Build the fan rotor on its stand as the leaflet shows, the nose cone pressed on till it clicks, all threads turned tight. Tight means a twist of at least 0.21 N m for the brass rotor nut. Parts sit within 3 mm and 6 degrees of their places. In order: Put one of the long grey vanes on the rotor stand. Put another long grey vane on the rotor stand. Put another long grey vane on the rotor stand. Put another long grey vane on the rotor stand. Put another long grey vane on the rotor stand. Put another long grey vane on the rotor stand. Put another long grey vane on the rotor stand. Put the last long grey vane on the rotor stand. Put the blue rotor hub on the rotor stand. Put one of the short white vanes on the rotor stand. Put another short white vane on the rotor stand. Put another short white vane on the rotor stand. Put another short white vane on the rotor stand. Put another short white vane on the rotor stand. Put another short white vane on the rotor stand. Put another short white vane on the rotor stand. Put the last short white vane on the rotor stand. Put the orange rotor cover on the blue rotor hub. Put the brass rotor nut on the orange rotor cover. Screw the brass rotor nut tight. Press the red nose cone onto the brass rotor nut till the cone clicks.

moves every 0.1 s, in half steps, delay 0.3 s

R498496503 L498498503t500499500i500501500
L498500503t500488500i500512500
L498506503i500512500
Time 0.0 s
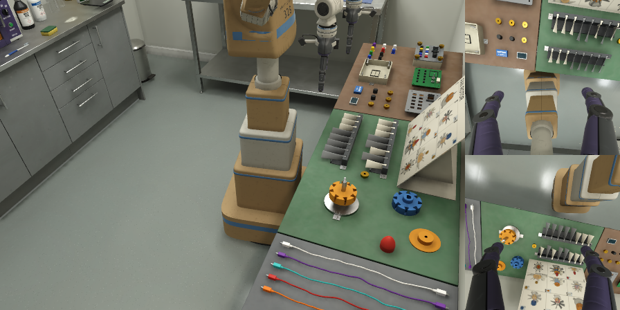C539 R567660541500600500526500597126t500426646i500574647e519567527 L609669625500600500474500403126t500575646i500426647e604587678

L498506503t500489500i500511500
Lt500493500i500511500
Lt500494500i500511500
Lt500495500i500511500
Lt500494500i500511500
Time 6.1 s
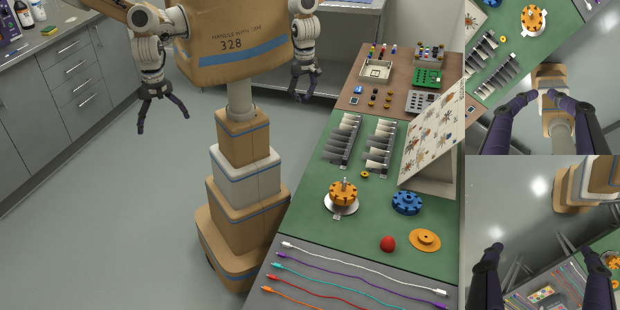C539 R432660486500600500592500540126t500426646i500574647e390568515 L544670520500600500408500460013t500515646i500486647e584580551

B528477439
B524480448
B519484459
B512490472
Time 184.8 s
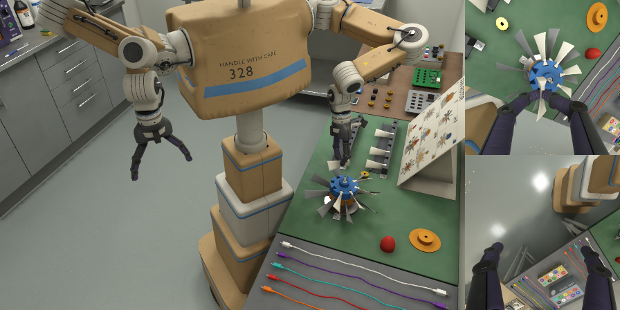C539 R445660437500600500590500543126t500426646i500574647e402567465 L574715489506597476526475407000t500506645i500491646e617624511

L482534483499494502500
L491532495t500478487i500534478
L497522501
L501512503
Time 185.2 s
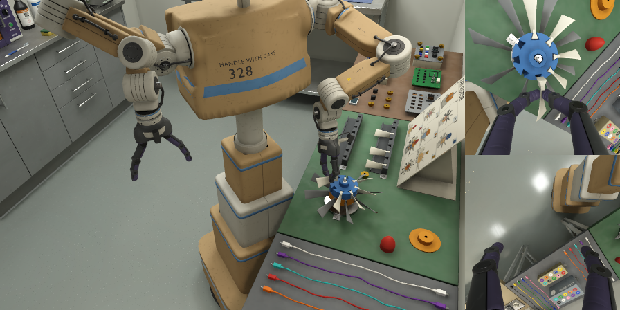C539 R445660437500600500590500543126t500426646i500574647e403567465 L566723480507597477533476409000t500506645i500491646e607629505

hold
L501500503
hold
hold
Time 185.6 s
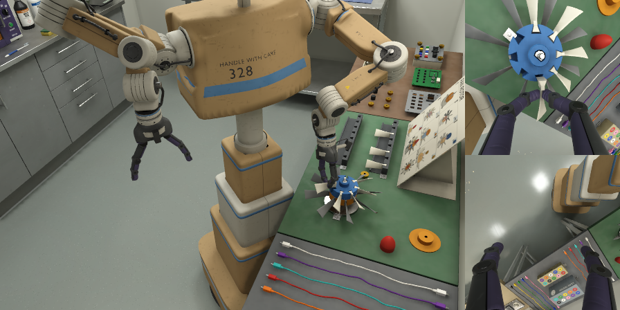C539 R445660437500600500590500543126t500426646i500574647e402567465 L566726480507597476534475409000t500506645i500491646e606632505

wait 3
L502498505
hold
L502498504
hold
hold
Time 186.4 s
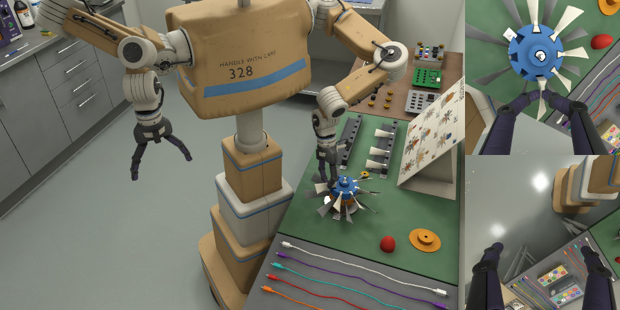C539 R445660437500600500590500543126t500426646i500574647e402567465 L566726480507597476534475409000t500506645i500491646e607632506

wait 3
L499498502499498497500
L500498500499492493500
L499500497500490491500
hold
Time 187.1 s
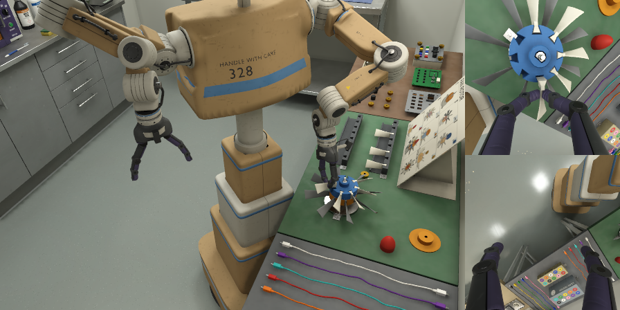C539 R445660437500600500590500543126t500426646i500574647e402567465 L566726480508597476534475409000t500506645i500491646e606632505

L501502503
L502506504
L502508504
L502508504
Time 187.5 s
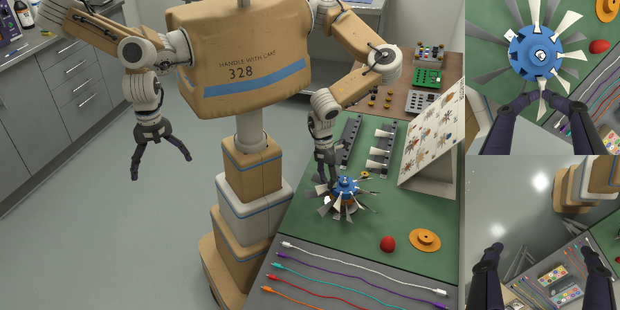C539 R445660437500600500590500543126t500426646i500574647e402567465 L566727479513597477537474411000t500506645i500491646e602633503

L502510504
L502510504
L502508504
L502508504
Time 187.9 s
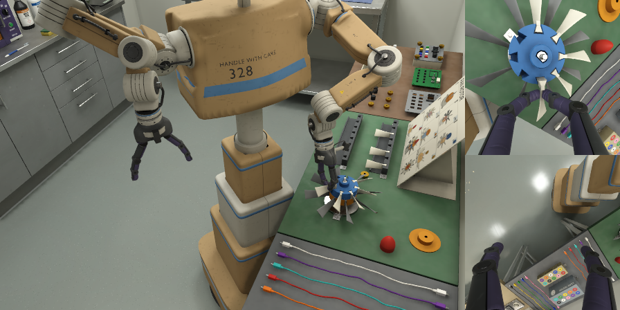C539 R445660437500600500590500543126t500426646i500574647e402567465 L566729480513597477537474411000t500506645i500491646e602635504

L502510504
L502510504
L502510504
L502506504
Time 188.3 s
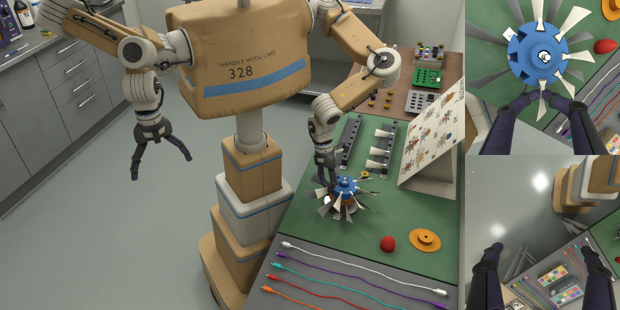C539 R445660437500600500590500543126t500426646i500574647e402567465 L566732480513596477537474411000t500506645i500491646e602636504

hold
hold
Lt500485492i500526485
Lt500495498i500508497
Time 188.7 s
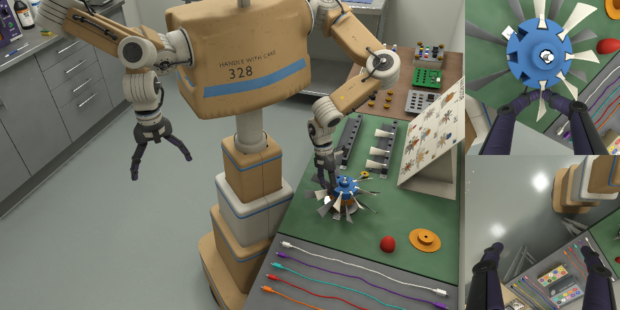C539 R445660437500600500590500543126t500426646i500574647e403567465 L566734480513597477537474411000t500506645i500491646e602637505

Lt500501500i500499500
Lt500503500i500497500
L502498501t500504500i500496500
hold
Lt500504500
Lt500504500
